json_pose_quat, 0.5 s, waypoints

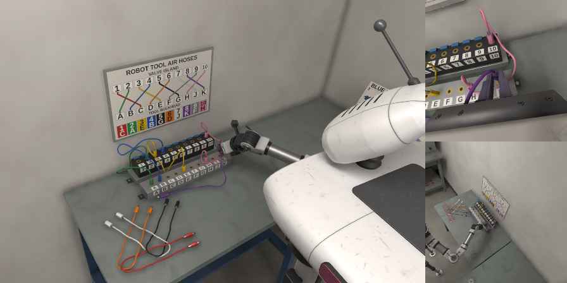R 880 -104 101, 76 10 -64, 13 -99 0, 12. Base. Camera -142 542 1025, 69 -41 -60, -47 -88 6
{"arm": {"position": [0.880, -0.104, 0.101], "rotation": [0.027, -0.905, -0.061, -0.421], "gripper": 0.012}, "base": [0.000, 0.000, 0.000]}

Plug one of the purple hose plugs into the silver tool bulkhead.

{"arm": {"rotation": [0.027, -0.905, -0.061, -0.420], "gripper": 0.000}}
